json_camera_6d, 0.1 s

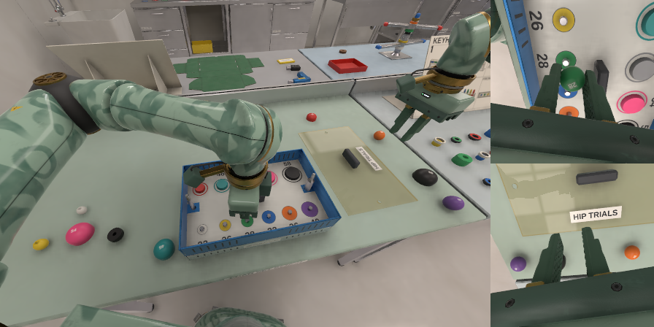R 406 -81 456, 1 65 76, -31 -72 62, 24. L 0 95 387, 0 64 77, 7 -76 64, 26. Base. Camera 457, 0 -65 -76
{"right": {"position": [0.406, -0.081, 0.456], "rotation": [-0.950, 0.245, -0.192, -0.311, -0.721, 0.619], "gripper": 0.024}, "left": {"position": [0.000, 0.095, 0.387], "rotation": [-0.998, -0.051, 0.041, 0.065, -0.765, 0.641], "gripper": 0.026}, "base": [0.000, 0.000, 0.000]}

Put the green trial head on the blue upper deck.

{"right": {"position": [0.405, -0.081, 0.456], "rotation": [-0.950, 0.245, -0.192, -0.311, -0.721, 0.620], "gripper": 0.024}, "left": {"position": [0.006, 0.111, 0.390], "rotation": [-0.998, -0.047, 0.045, 0.065, -0.761, 0.645], "gripper": 0.000}, "base": [0.000, 0.000, 0.000]}
